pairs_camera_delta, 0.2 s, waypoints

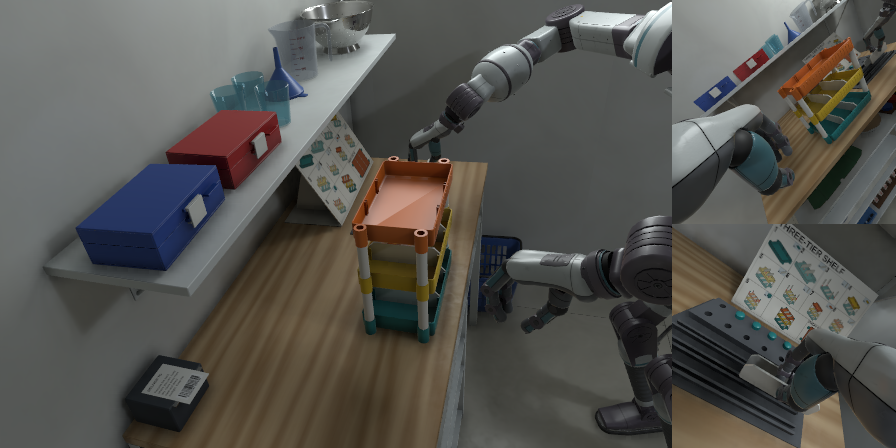R 286 -172 1643, 12 82 56, -94 -9 33, 0, tips 21 49 152, 33 68 155, 8 68 154. L 290 147 823, -11 76 64, 78 47 -41, 20, tips 22 -38 153, 34 -78 154, 9 -78 154. Base. Camera 883, -12 -82 -55

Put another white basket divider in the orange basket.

R: position x=-2 y=-9 z=-9 rotation rx=-0.1 ry=-0.4 rz=-0.3 thumb thumb_x=+2 thumb_y=+16 thumb_z=-6 index index_x=-2 index_y=-9 index_z=-3 middle middle_x=+0 middle_y=-8 middle_z=-3 | L: grip=+1 thumb thumb_x=+0 thumb_y=+0 thumb_z=+0 index index_x=+0 index_y=+0 index_z=+0 middle middle_x=+0 middle_y=+0 middle_z=+0 | base forward=+0 left=+0 turn_left=+0.0
